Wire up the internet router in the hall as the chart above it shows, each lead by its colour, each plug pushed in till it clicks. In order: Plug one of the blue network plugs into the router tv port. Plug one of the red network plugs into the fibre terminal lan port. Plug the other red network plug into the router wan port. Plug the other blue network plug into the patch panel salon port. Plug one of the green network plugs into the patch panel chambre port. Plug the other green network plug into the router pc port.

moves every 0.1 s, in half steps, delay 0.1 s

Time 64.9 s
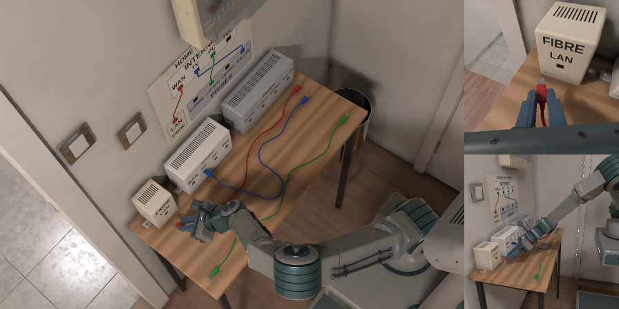C561 R432876397424563519524499597014e517781336

R491512518500538500500e504548447
R484512519500538500500e499552456
R483512519500538500500e496542473
R484510519500536500500e493528490
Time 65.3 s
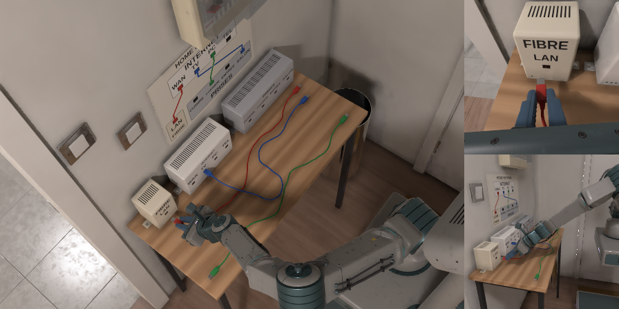C561 R430878400433563540550499586014e519787327

R489508514500524500500e491520500
R494504510500512500500
R498502505
hold
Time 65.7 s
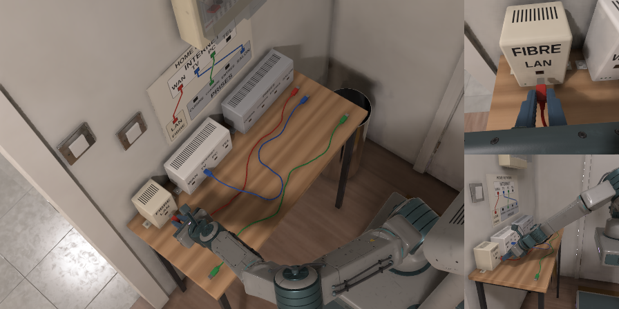C561 R427879403440563550563499577014e518790327

hold
hold
R498502505
R495504507
R494504510
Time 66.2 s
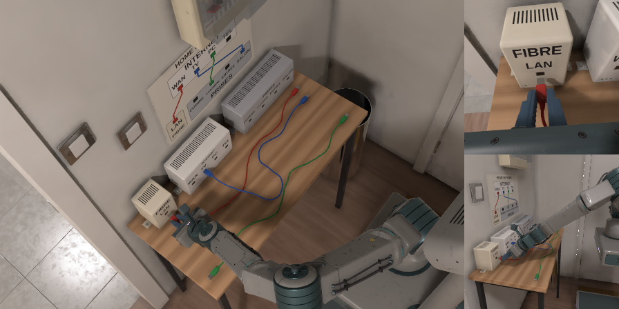C561 R426879403440563550563499578014e517790328

R494502510
R495502507
R495502507
R494502510
